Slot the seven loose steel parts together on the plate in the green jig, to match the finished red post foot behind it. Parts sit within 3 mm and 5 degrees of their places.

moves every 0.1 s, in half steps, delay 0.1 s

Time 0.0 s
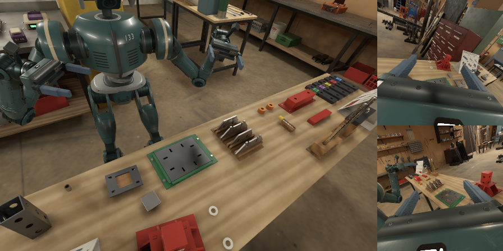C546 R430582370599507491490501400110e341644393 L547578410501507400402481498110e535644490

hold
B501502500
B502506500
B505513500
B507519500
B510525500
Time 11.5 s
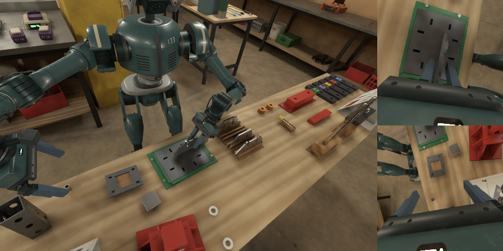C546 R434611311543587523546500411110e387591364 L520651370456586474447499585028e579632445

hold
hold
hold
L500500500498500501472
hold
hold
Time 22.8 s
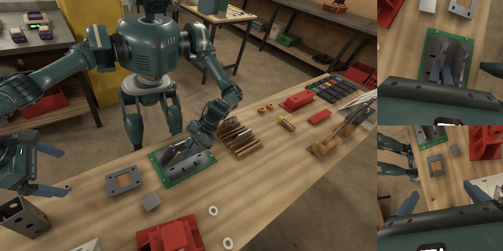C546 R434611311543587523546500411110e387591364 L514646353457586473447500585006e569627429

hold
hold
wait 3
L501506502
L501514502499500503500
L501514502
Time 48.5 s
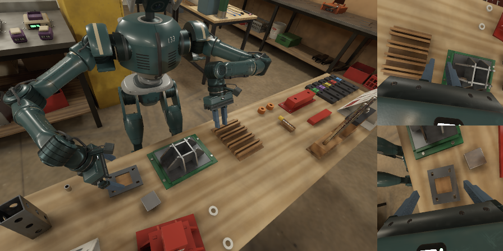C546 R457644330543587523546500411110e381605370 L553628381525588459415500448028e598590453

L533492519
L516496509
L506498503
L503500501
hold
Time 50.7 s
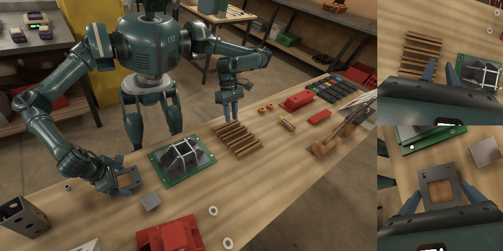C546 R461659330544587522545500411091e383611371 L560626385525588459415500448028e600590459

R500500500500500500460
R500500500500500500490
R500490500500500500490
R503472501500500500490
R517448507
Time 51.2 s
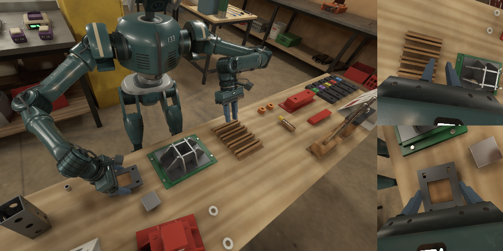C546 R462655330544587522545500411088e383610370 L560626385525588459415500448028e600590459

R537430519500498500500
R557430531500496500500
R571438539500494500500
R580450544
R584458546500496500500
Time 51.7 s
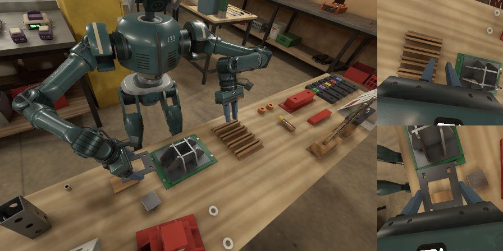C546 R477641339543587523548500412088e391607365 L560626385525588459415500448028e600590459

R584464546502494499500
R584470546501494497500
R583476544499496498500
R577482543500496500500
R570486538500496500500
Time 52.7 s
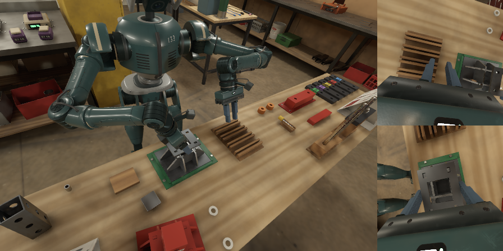C546 R513634359541587527554501416088e420606359 L560626385525588459415500448028e600590459

R510520506
R504514503
R500508500
R500504500500498500500
hold
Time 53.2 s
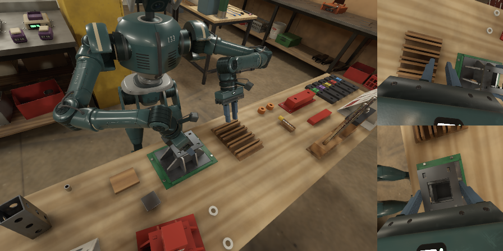C546 R515638360541587527555501416088e421608360 L560626385525588459415500448028e600590459

hold
R498498501
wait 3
R499502498499502498500
R496504497
R496506497499502498500
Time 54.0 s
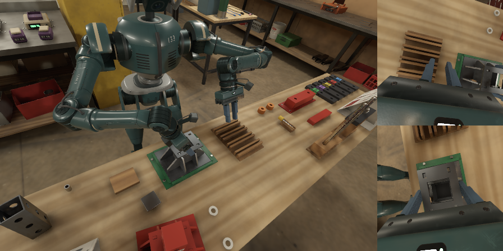C546 R514639359541587526554500416088e420608360 L560626385525588459415500448028e600590459

R499506498
R499508498
R497510499502502499500
R498512501
R500512500
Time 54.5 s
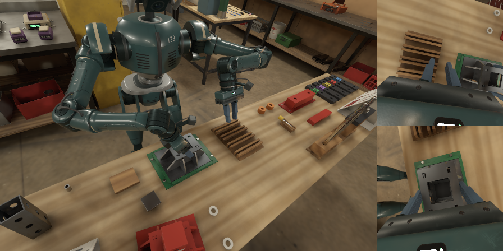C546 R514642359542587526553500415088e419610361 L560626385525588459415500448028e600590459

R500512500
R498512501
R497508499
R499504498
hold
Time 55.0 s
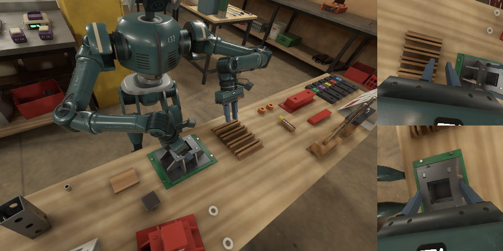C546 R514644359542587526553500415088e419611361 L560626385525588459415500448028e600590459

hold
R498504501500500500522
hold
R500504500
hold
hold
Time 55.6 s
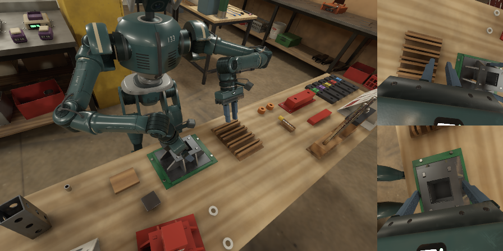C546 R514645359542587526553500415110e418611361 L560626385525588459415500448028e600590459

hold
R500496500
R500476500
R497454499
R485444492500506500500
R466444479500512500500
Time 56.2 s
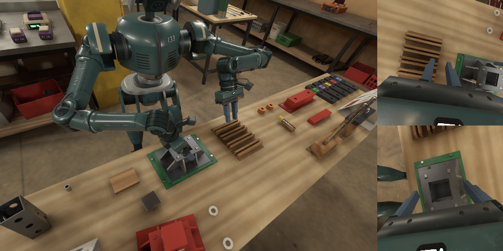C546 R513637359543587525551500414110e418608360 L560626385525588459415500448028e600590459

R444446467499520498500
R426452458499526498500
R416460454500528500500
R414466453502530499500
R413470451502530499500
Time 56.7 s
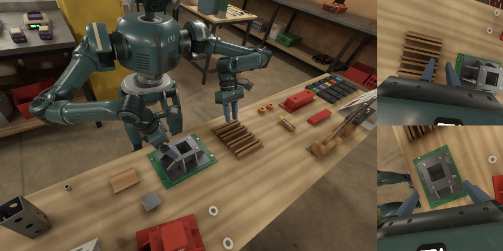C546 R495625349548586516533499405110e399602362 L560626385525588459415500448028e600590459

R410474450500530500500
R410476450500530500500
R410478450500532500500
R409478449500532500500
R409480449500530500500
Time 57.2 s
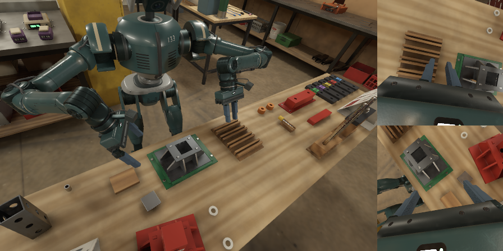C546 R471618335551586501504499400110e379598369 L560626385525588459415500448028e600590459

R407482450499530498500
R407484450499532498500
R407486450500532500500
R407488450500532500500
R406490448500532500500
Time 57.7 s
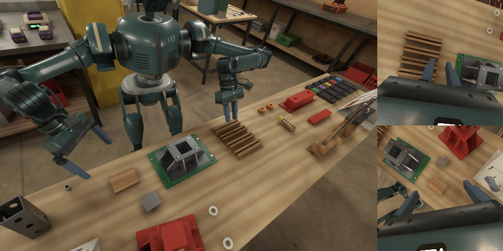C546 R446613322551585486475499403110e366594379 L560626385525588459415500448028e600590459

R405490449500532500500
R405492449500532500500
R405496449500532500500
R405502449499532498500
R406506451499532498500
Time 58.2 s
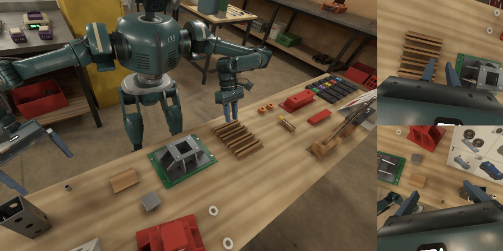C546 R420612308545585472447500415110e360591385 L560626385525588459415500448028e600590459

R409514453500530500500
R421520458500526500500
R447528474500518500500
R473530487498510501500
R491520496
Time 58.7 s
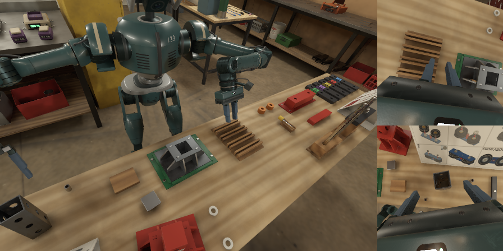C546 R401617297539584462429501429110e358591388 L560626385525588459415500448028e600590459

R499512498
hold
hold
hold
R513504491500500500468
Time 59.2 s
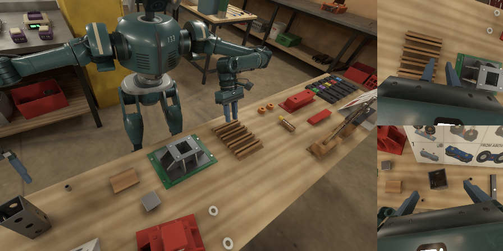C546 R400619297538584461429500430110e358591388 L560626385525588459415500448028e600590459

R526510477500502500500
R532522471e521508475
R531532472499502498500
R520542482
R510552490
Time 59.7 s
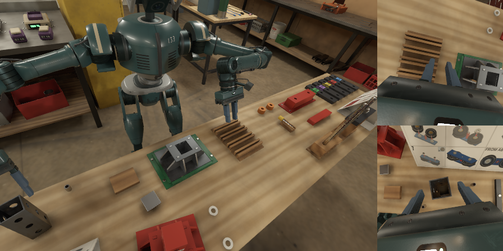C546 R407624291538584461428500431078e362594383 L560626385525588459415500448028e600590459

R504546495
R502532499
R500518500
R498510501
hold
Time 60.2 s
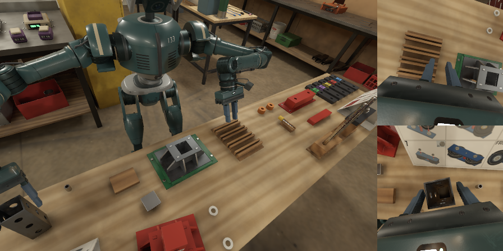C546 R408634290538584460428500431078e363596383 L560626385525588459415500448028e600590459

hold
hold
R500500500500500500460
R500500500500500500460
R500500500500500500460
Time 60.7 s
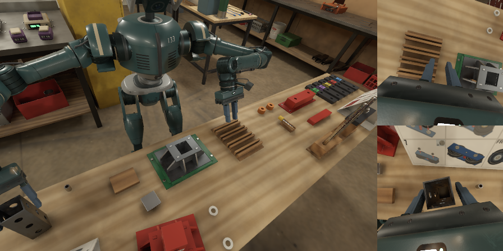C546 R408634290538584460428500431064e362596383 L560626385525588459415500448028e600590459

R500500500500500500460
R500500500500500500460
R502500499500500500490
R504488503500500500490
R509470504500500500490
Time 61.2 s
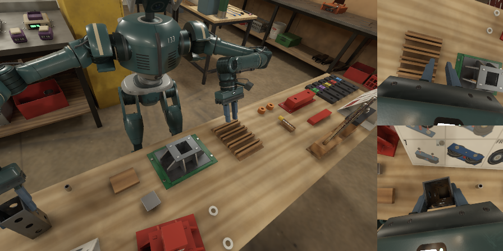C546 R408634291538584461428501431050e363596383 L560626385525588459415500448028e600590459

R525448514498502501500
R550436530497504499500
R570436546497504499500
R580442552497504499500
R586452554497504499500
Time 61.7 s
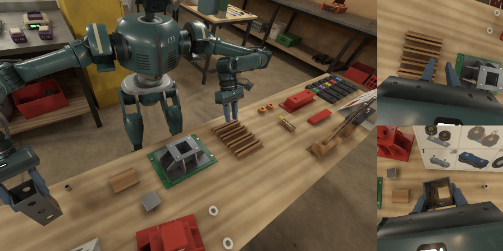C546 R422620299536584459425499433050e362593383 L560626385525588459415500448028e600590459

R588460555497504499500
R590464554497504499500
R589466557497504499500
R589468557497504499500
R589470557497504499500
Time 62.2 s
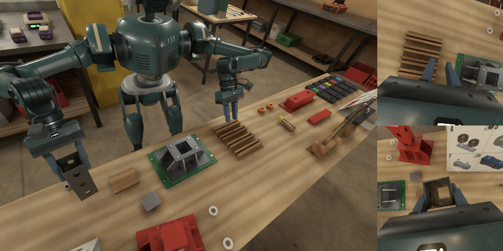C546 R448610316534582455422497437050e368593377 L560626385525588459415500448028e600590459

R591472556497504499500e551494459
R592474557497504499500e554494457
R590476558497504499500e567492455
R590480558498504501500e578494454
R592478557497504499500e584488458
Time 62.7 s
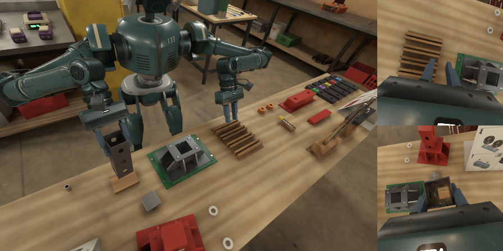C546 R473605331531582452420495440050e385592365 L560626385525588459415500448028e600590459

R592482557497504499500
R590482558496504500500
R590486558497504499500
R587488558497504499500
R583492553497504499500e590462490 Le501500502
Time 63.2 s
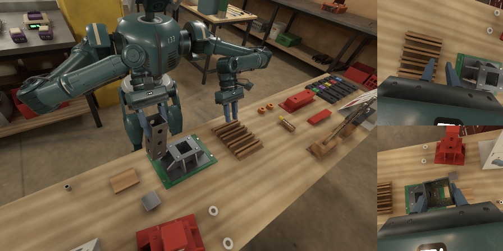C546 R497602347529580448417494444050e411588357 L560626385525588459415500448028e600590459

R576496548497504499500e576446498
R566500544e567452503
R556506538498502501500e562470506
R546510532
R534520525500502500500
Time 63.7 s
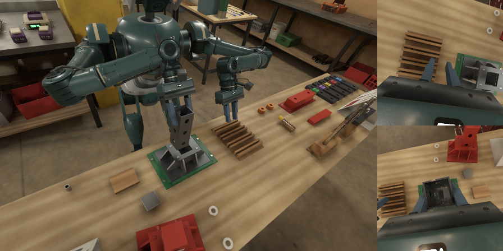C546 R513604357528580446416493446050e430579358 L560627385525588459415500448028e600591459

R522522516499502498500
R511522508
R502516504
R499508503
R498502501
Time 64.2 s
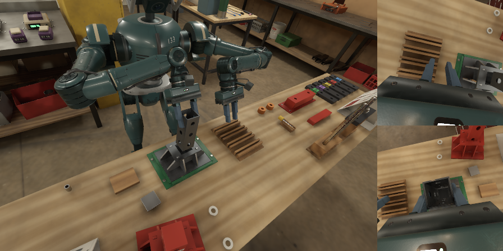C546 R515609359527579446416493447050e433582358 L560626385525588459415500448028e600591459

R500500500
hold
hold
hold
R500506500498502501500
R501514502
